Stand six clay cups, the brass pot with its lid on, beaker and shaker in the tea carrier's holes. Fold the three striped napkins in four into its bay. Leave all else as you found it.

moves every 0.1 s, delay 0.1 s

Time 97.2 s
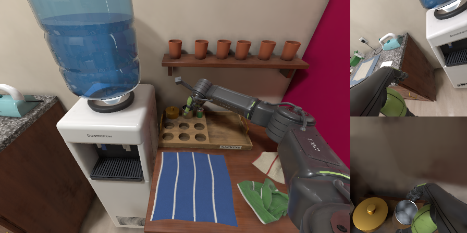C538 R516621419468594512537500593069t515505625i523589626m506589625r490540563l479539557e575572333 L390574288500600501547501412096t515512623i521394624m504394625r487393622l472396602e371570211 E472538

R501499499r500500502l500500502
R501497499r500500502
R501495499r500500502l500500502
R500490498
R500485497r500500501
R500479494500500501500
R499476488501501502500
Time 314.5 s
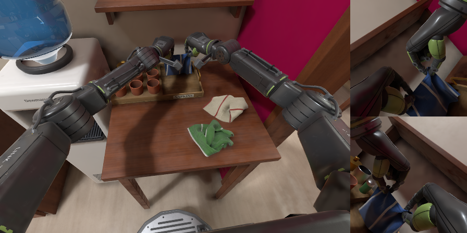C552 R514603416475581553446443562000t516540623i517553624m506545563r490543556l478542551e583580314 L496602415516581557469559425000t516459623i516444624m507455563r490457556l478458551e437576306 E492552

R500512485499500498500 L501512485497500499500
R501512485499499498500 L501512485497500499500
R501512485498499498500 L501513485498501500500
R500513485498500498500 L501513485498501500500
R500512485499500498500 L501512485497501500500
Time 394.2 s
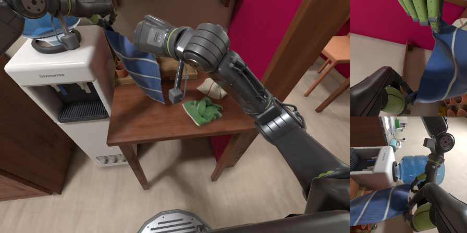C552 R483561362489561578407465514000t514541623i517551624m506545563r490543556l478542551e567588315 L449556386491573568416531456000t515464624i516442625m507457571r490459563l478461556e391556288 E492552

R505484504486504504500 L497504499498498498500i499493500r500501503l500500502
R505483505486504505500 L497505498498498498500m500500502
R506484505486504505500 L498505497498498498500t500503500i500496500r500500501
R506484504486504505500 L498505497496498497500l501500502
R506484504487505505500 L498506496495498495500t500503500i500498501
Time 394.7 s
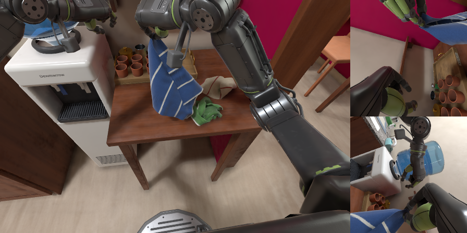C552 R486554364488579560412464530000t514541623i517551624m506545563r490543556l478542551e562579320 L447559385492576564419532451012t515472624i515434625m507456574r490460566l478461559e390557287 E492552

R506484505488505506500 L497508494492497493500
R505485506488506506500 L498510492490497492500e497499497
R505485506489506506500 L498510491489497490500e497500497
R506485506490506506500 L498510490488496488500i500499500
R506485506490506507500e501485504 L497512489486496488500
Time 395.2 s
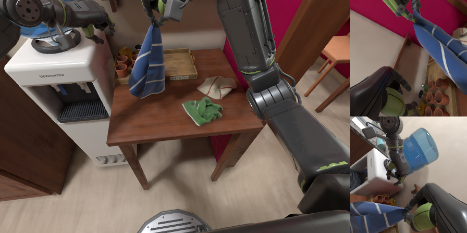C552 R488547367484589543420463547000t514541623i517551624m506545563r490543556l478542551e558572322 L446565381502587549428535440015t515474624i515433626m507456574r490460566l479461560e388558285 E492552

R506485505490506507500e506482504 L498512490486496488500
R507485506490507506500e504484503 L498512490487496488500
R507486506489507506500 L498512490487497488500
R506486506489506507500 L497512490487497489500
R506485506490506507500e501485502 L497513490487496489500
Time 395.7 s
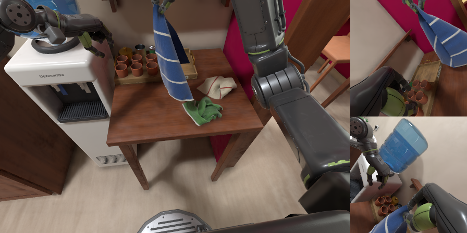C552 R491540370477594526431465563000t514541623i517551624m506545563r490543556l478542551e558564324 L445573375520594526440533427015t515474624i515432626m507456574r490460566l479461560e387562283 E492552

R506486505490506506500e506481502 L497512490487496488500
R507485505490507507500 L498513490487496488500t500501500
R507486506490507507500 L498513490487496488500
R506486506490506507500 L498513490487496488500
R506486506490506506500 L497513490487497488500
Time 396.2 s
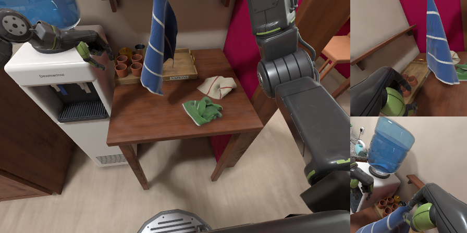C552 R493533373467594511443471577000t514541623i517551624m506545563r490543556l478542551e559556325 L444580370540591505453526416016t515475624i515432626m507456574r490460566l479461560e385566280 E492552

R506486505490506506500 L497514490487497489500
R506488504491506506500e502486500 L498512491489497490500e499505499
R505490504492505505500e506486499 L499510492491497491500e498506495
R505492503494503504500e505490499 L499506494493498494500
R504494501497502503500 L500504496495499496500
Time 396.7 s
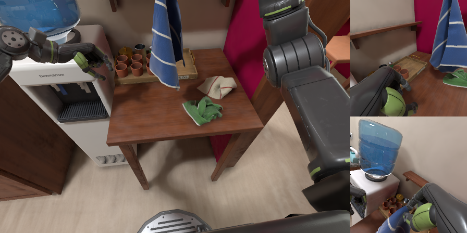C552 R495527376459591499453479586000t514541623i517551624m506545563r490543556l478542551e559548325 L443586365556582491461516409016t515475624i515432626m507456574r490460566l479461560e384570278 E492552

L501501497
R501498499
R501499499500500500500
hold
hold
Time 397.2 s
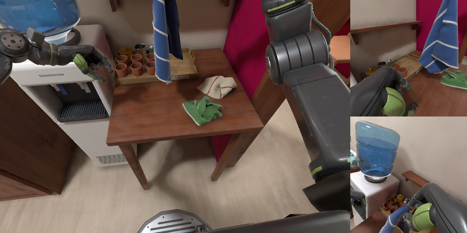C552 R495526376458591499454480587000t514541623i517551624m506545563r490543556l478542551e560548325 L443586364557581489461515409016t515475624i515432626m507456574r490460566l479461560e384570278 E492552

hold
hold
hold
hold
hold
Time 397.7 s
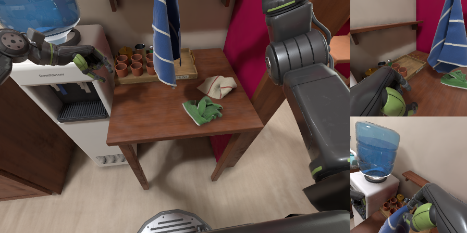C552 R495526376458591499454480586000t514541623i517551624m506545563r490543556l478542551e560548325 L443586364557581489461515409016t515475624i515432626m507456574r490460566l479461560e384570278 E492552

hold
hold
hold
hold
hold
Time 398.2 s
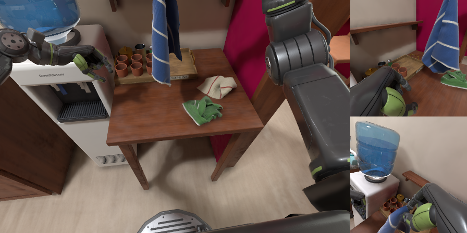C552 R495526376458591499454480586000t514541623i517551624m506545563r490543556l478542551e560548325 L443586364557581489461515409016t515475624i515432626m507456574r490460566l479461560e384570278 E492552

hold
hold
hold
hold
hold
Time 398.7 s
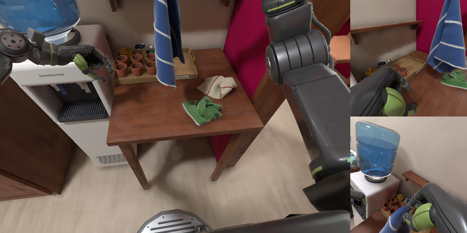C552 R495526376458591499454480586000t514541623i517551624m506545563r490543556l478542551e560548325 L443586364557581489461515409016t515475624i515432626m507456574r490460566l479461560e384570278 E492552

hold
hold
hold
hold
hold
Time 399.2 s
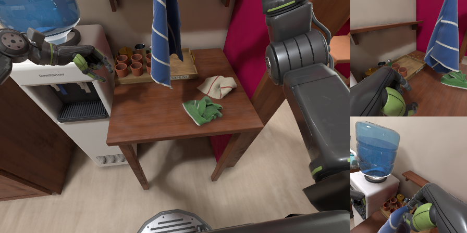C552 R495526376458591499454480586000t514541623i517551624m506545563r490543556l478542551e560548325 L443586364557581489461515409016t515475624i515432626m507456574r490460566l479461560e384570278 E492552

hold
hold
hold
hold
hold
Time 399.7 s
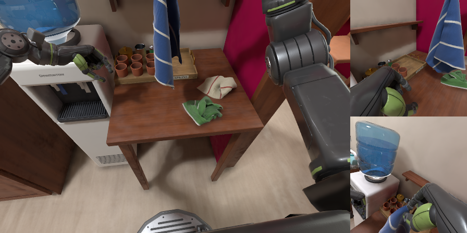C552 R495526376458591499454480586000t514541623i517551624m506545563r490543556l478542551e560548325 L443586364557581489461515409016t515475624i515432626m507456574r490460566l479461560e384570278 E492552

hold
hold
hold
hold
hold
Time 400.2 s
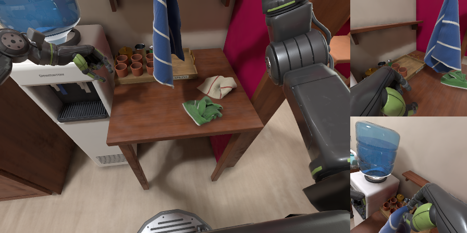C552 R495526376458591499454480586000t514541623i517551624m506545563r490543556l478542551e560548325 L443586364557581489461515409016t515475624i515432626m507456574r490460566l479461560e384570278 E492552

hold
hold
hold
hold
hold
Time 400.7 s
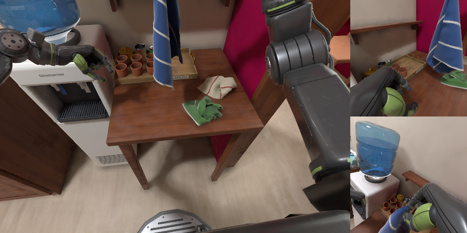C552 R495526376458591499454480586000t514541623i517551624m506545563r490543556l478542551e560548325 L443586364557581489461515409016t515475624i515432626m507456574r490460566l479461560e384570278 E492552

hold
hold
hold
hold
hold
